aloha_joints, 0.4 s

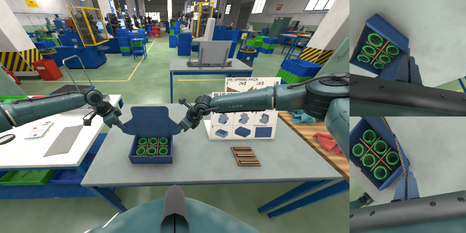R joints 98 25 -118 91 -89 37 10, 536 -29 169, 27 40 -88, 83 -55 1, 2. L joints 88 53 -101 86 99 -62 -32, 541 272 172, 15 -25 -95, 87 48 1, 2. Torso joints 489. Base. Head 0 40. Camera 114 0 606, 76 0 -65, 0 -100 0
[1.541, 0.928, -1.760, 1.493, 1.719, -1.090, -0.552, 0.02, 1.709, 0.440, -2.062, 1.594, -1.546, 0.643, 0.175, 0.02, 0.489, 0.000, 0.000, 0.000, 0.000, 0.703]

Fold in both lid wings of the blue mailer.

[1.558, 0.975, -1.790, 1.668, 1.549, -1.024, -0.078, 0.00, 1.757, 0.360, -2.119, 1.714, -1.924, 0.703, 0.917, 0.00, 0.489, 0.000, 0.000, 0.000, 0.001, 0.703]
